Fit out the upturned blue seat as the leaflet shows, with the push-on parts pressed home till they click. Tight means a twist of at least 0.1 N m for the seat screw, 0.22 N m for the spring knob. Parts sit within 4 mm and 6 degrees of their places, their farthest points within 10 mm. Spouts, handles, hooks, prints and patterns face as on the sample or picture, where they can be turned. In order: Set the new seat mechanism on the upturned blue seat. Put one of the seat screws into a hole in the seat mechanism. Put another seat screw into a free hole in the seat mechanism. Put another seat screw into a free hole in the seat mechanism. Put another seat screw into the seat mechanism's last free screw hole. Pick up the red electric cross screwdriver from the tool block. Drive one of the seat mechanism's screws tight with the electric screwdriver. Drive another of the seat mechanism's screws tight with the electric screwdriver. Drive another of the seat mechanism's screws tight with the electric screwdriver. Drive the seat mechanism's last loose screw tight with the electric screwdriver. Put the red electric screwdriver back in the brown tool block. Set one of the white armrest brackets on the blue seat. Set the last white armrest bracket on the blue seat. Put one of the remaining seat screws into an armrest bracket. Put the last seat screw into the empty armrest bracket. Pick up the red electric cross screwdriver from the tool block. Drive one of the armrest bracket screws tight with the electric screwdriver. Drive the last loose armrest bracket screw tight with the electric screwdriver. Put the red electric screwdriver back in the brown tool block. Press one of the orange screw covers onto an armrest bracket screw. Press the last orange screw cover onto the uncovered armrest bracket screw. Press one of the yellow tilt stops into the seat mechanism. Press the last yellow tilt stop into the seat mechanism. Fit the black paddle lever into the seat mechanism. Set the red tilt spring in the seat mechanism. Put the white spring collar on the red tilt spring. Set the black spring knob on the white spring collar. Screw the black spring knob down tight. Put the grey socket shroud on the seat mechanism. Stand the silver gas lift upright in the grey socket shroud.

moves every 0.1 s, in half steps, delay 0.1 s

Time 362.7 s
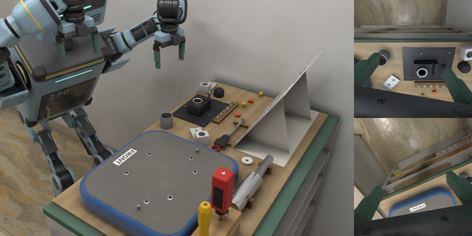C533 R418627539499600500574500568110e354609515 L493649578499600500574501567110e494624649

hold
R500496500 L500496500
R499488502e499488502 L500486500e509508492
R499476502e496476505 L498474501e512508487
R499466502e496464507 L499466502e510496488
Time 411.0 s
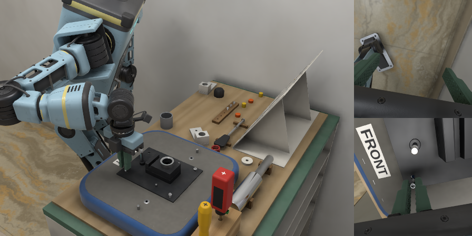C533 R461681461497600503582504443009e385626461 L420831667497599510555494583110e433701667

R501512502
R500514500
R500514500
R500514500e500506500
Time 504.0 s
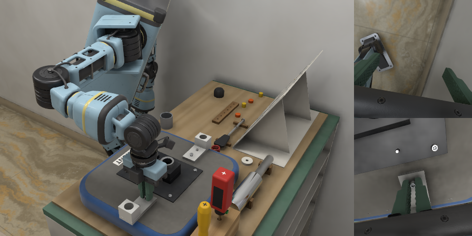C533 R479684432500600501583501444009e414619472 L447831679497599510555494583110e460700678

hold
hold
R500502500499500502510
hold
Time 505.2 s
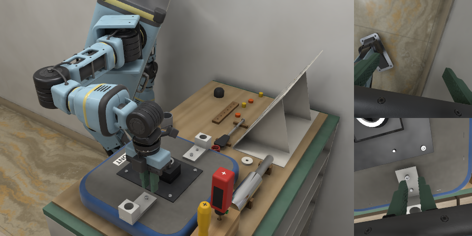C533 R483672430502600499583498444019e416619471 L447831679497599510555494583110e460700678

R555408477494500492500e544492480
R559410476494500492500e555492477
R567416472493500494500e568490474
R572426469495500496500e583490473
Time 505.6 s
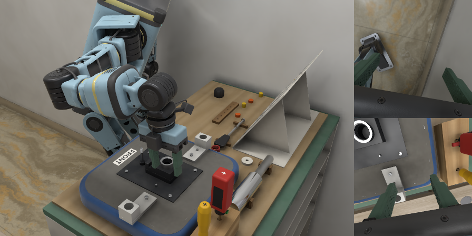C533 R498650424509599494582490444058e429616465 L447831679497599510555494583110e460701679

R579438467498500499500e604490474
R586452463501500502500 Le500500500
R588472464504500507500
R582492468505500510500
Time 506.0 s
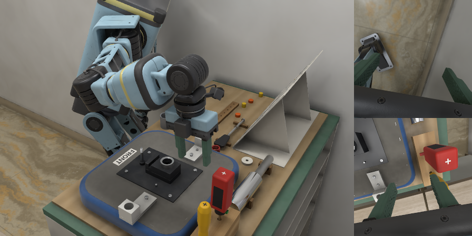C533 R513639417508600495582491444058e447615461 L447831679497599510555494583110e460701679

R573506472507498511500
R557510477505498510500
R538510486502500507500
R517506492
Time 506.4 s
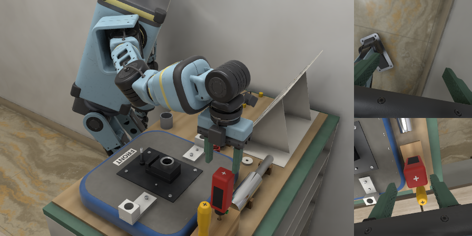C533 R528640412501600501583500445058e474612463 L447831679497599510555494583110e460701678

hold
R497500497500500500500
hold
hold
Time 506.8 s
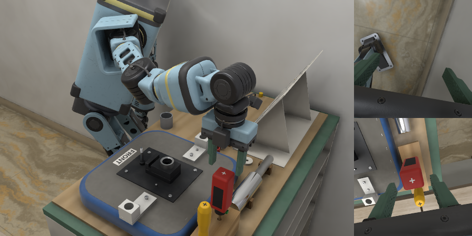C533 R528640411500600501583500444058e479611464 L447831679497599510555494583110e460701678

R498514499
R496530501
R496548501
R498558499
